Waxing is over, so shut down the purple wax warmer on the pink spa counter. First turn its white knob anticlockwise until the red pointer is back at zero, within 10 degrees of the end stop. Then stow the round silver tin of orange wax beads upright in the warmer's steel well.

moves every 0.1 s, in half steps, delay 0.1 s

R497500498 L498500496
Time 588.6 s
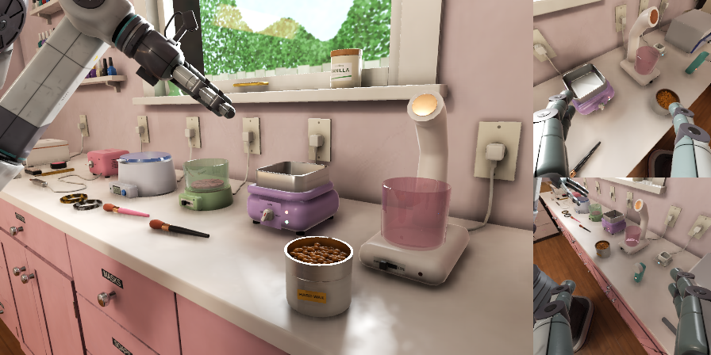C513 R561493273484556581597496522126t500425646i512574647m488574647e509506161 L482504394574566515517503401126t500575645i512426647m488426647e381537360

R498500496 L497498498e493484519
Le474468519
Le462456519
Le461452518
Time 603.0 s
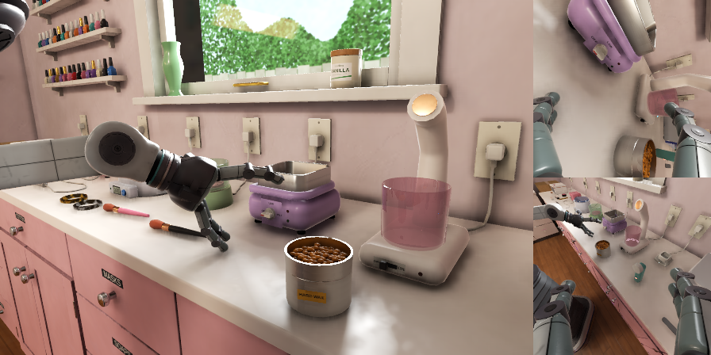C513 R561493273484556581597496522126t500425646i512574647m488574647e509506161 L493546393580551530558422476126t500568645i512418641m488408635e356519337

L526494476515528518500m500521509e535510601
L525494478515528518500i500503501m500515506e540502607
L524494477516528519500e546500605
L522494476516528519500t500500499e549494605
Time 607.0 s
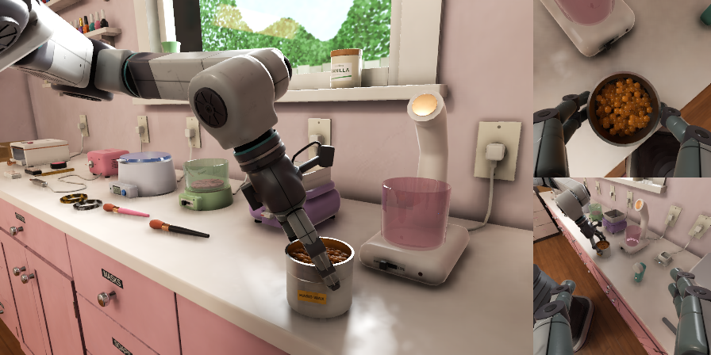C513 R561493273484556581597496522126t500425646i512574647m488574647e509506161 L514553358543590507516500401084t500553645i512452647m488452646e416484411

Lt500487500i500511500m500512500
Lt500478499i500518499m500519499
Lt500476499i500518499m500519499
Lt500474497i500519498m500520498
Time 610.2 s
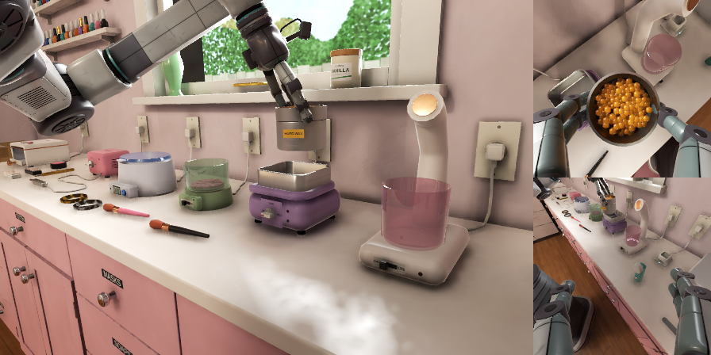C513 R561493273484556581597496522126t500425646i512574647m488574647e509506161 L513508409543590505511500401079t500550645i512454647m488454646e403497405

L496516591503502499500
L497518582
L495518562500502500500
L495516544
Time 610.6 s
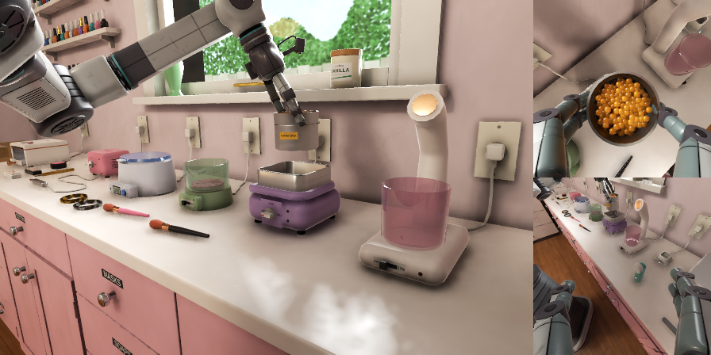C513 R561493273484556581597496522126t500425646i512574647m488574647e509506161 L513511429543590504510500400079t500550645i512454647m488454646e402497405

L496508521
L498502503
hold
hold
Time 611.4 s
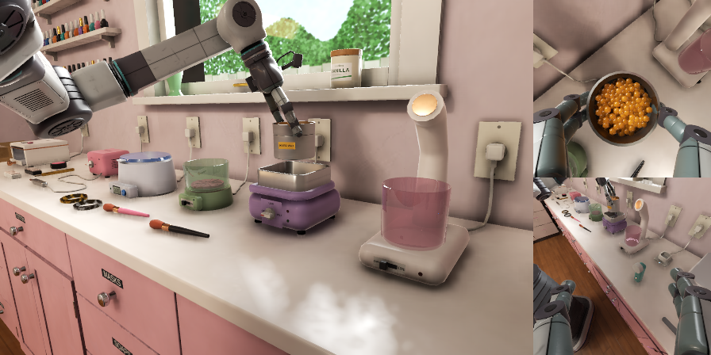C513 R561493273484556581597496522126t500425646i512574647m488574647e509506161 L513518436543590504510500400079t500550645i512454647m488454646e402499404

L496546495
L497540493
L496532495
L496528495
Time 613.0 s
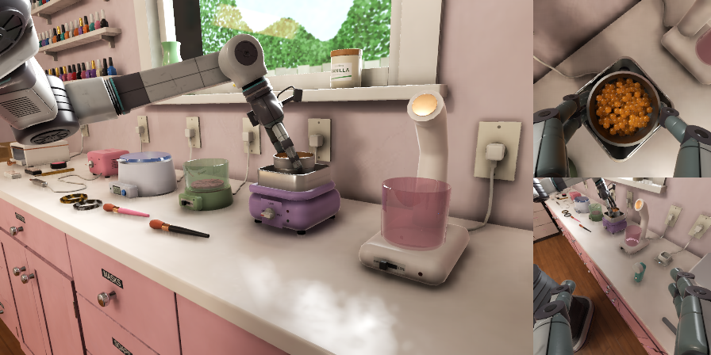C513 R561493273484556581597496522126t500425646i512574647m488574647e509506161 L513534436543590504510500400083t500553645i512452647m488452646e398501402

L499498495t500505500i500494500m500493500
Lt500509500i500490500m500490500
Lt500506500m500492500
Li500495500
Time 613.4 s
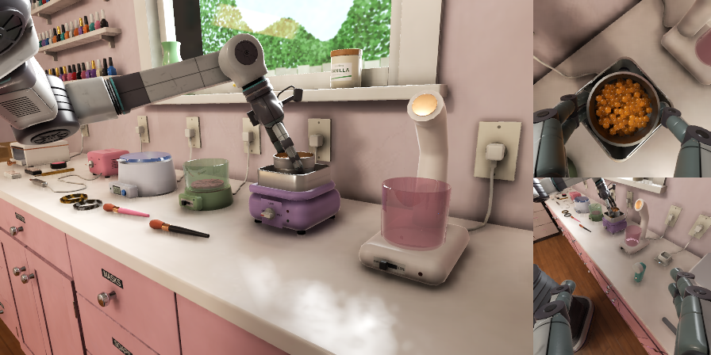C513 R561493273484556581597496522126t500425646i512574647m488574647e509506161 L513534436543590504510500400093t500557645i512447647m488447647e398501402

L496494495t500499500
L496478495
L496458495
L491436495
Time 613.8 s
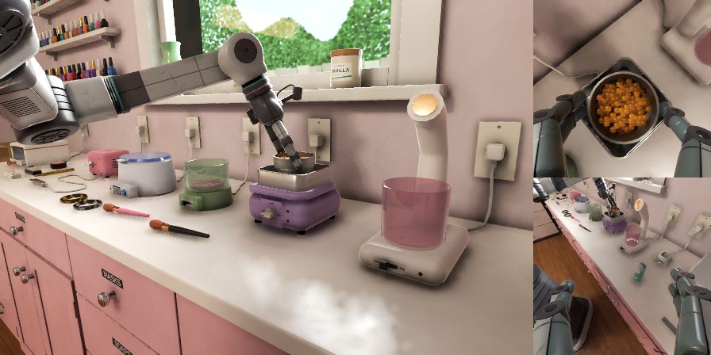C513 R561493273484556581597496522126t500425646i512574647m488574647e509506161 L512532436543590504510500400100t500559645i512442647m488442647e398501402

L485420493
L479414492
L474414493
L471422494
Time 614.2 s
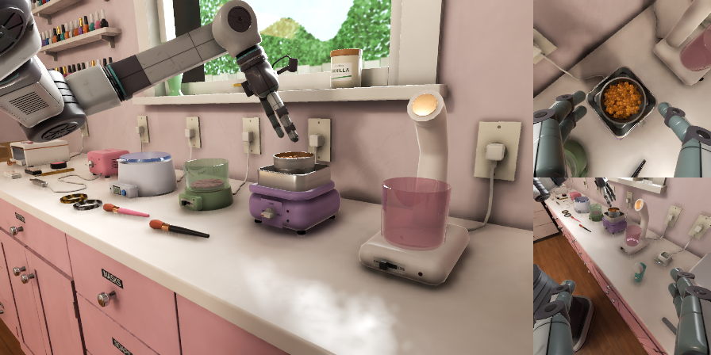C513 R561493273484556581597496522126t500425646i512574647m488574647e509506161 L510516436543590504510500400099t500559645i512442647m488442647e400500403

L474438493
L483462494
hold
hold
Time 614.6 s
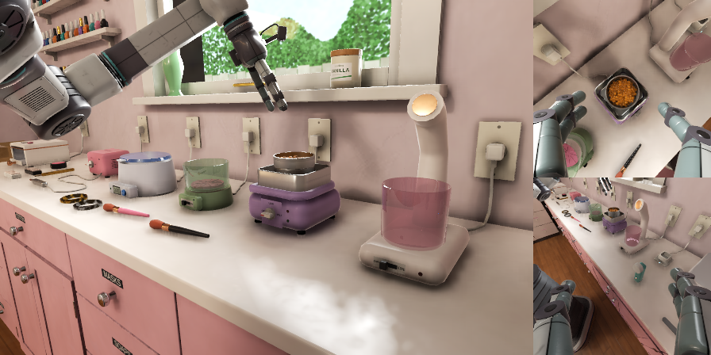C513 R561493273484556581597496522126t500425646i512574647m488574647e509506161 L505503435543590504510500400099t500559645i512442647m488442647e401498404

hold
hold
hold
hold
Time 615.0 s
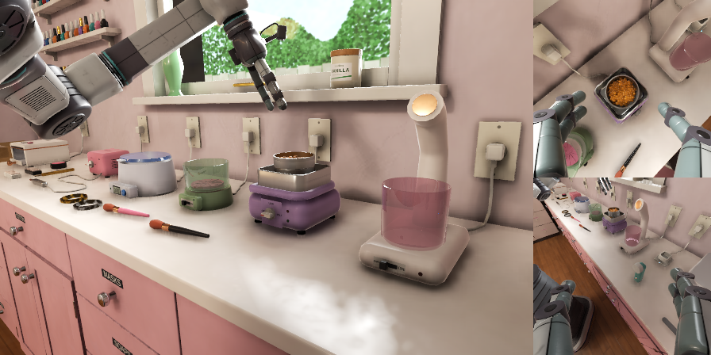C513 R561493273484556581597496522126t500425646i512574647m488574647e509506161 L505503435543590504510500400099t500559645i512442647m488442647e401498404

hold
hold
hold
hold
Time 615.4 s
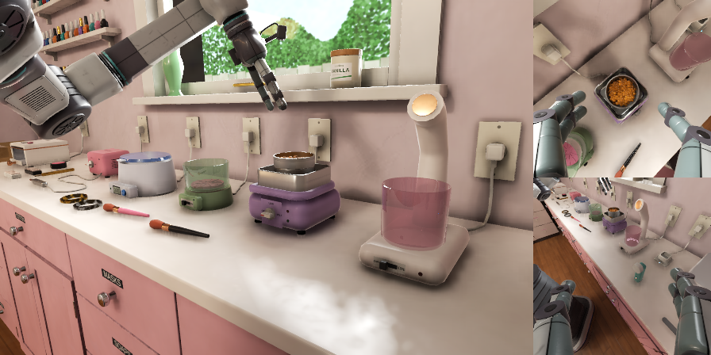C513 R561493273484556581597496522126t500425646i512574647m488574647e509506161 L505503435543590504510500400099t500559645i512442647m488442647e401498404

hold
hold
hold
hold
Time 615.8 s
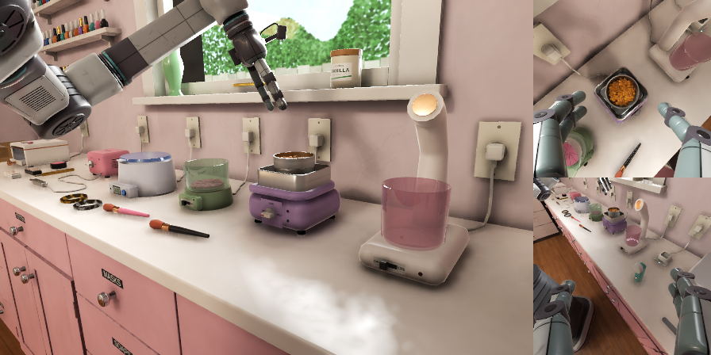C513 R561493273484556581597496522126t500425646i512574647m488574647e509506161 L505503435543590504510500400099t500559645i512442647m488442647e401498404

hold
hold
hold
hold
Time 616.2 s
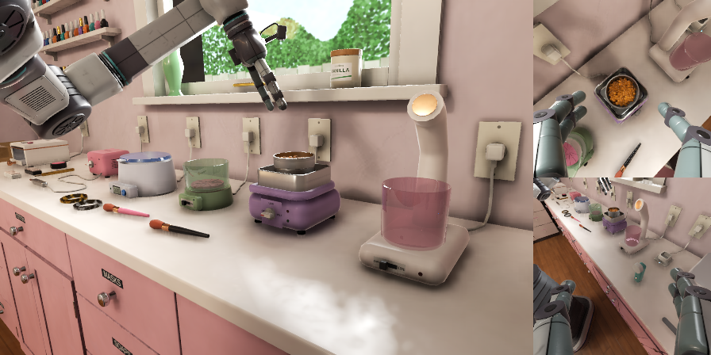C513 R561493273484556581597496522126t500425646i512574647m488574647e509506161 L505503435543590504510500400099t500559645i512442647m488442647e401498404

done
